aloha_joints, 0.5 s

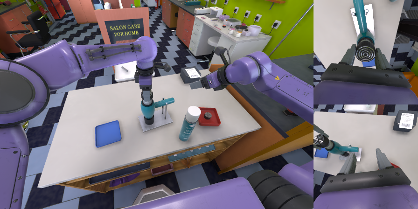R joints 141 89 58 129 68 74 0, 495 -288 303, 64 27 -72, 39 -92 0, 59. L joints 130 -8 49 66 -5 -90 154, 525 -57 251, 0 0 -100, -98 21 0, 56. Torso joints 833. Base. Head -12 50. Camera 126 -17 649, 63 -13 -77, -21 -98 0
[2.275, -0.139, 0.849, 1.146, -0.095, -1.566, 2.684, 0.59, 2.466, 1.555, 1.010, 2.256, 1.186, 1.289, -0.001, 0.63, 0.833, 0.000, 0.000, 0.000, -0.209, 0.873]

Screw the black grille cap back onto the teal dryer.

[2.243, -0.149, 0.817, 1.181, -0.138, -1.472, 2.656, 0.49, 2.465, 1.553, 1.010, 2.254, 1.186, 1.288, 0.001, 0.63, 0.833, 0.000, 0.000, 0.000, -0.208, 0.872]
